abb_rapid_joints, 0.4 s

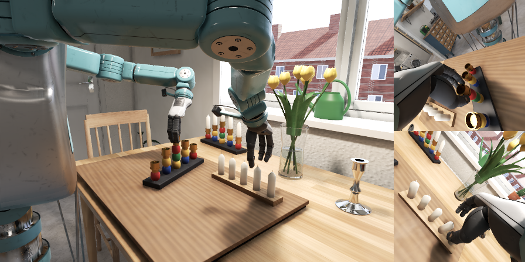R joints 96 50 -114 93 55 -38 55, 580 -269 130, 0 1 -100, 98 17 0, 52, tips 15 13 124, 24 80 125, 6 80 125. L joints 83 7 -85 53 113 -85 -94, 487 9 154, 1 1 -100, 73 69 1, 27, tips 16 -26 124, 25 -67 125, 6 -68 125. Torso joints 302. Base. Camera 19 -706 374, 60 77 -23, 79 -62 0
T_ROB_R: MoveAbsJ [95.8,50.4,-113.7,93.3,54.7,-37.6,55.0], vmax, fine, tool0;
T_ROB_R: g_MoveTo 52.2;
T_ROB_R: Set_thumb [14.5,13.0,124.5];
T_ROB_R: Set_index [24.0,79.9,125.5];
T_ROB_R: Set_middle [6.1,80.5,125.1];
T_ROB_L: MoveAbsJ [82.8,6.7,-85.0,52.6,113.0,-85.4,-94.3], vmax, fine, tool0;
T_ROB_L: g_MoveTo 27.3;
T_ROB_L: Set_thumb [16.1,-25.6,124.3];
T_ROB_L: Set_index [24.7,-67.5,124.9];
T_ROB_L: Set_middle [5.9,-68.3,125.3];
Set_torso [302.4];
Set_base [0.0,0.0,0.0];

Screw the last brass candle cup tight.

T_ROB_R: MoveAbsJ [95.7,50.4,-113.7,93.2,54.7,-37.5,55.0], vmax, fine, tool0;
T_ROB_R: g_MoveTo 52.1;
T_ROB_R: Set_thumb [14.6,13.1,124.5];
T_ROB_R: Set_index [24.0,79.9,125.4];
T_ROB_R: Set_middle [6.1,81.0,125.3];
T_ROB_L: MoveAbsJ [82.5,24.5,-89.3,84.3,99.6,-52.6,-39.7], vmax, fine, tool0;
T_ROB_L: g_MoveTo 34.5;
T_ROB_L: Set_thumb [15.1,-22.0,124.3];
T_ROB_L: Set_index [24.3,-71.5,125.0];
T_ROB_L: Set_middle [5.9,-71.7,125.3];
Set_base [-0.1,0.1,0.0];
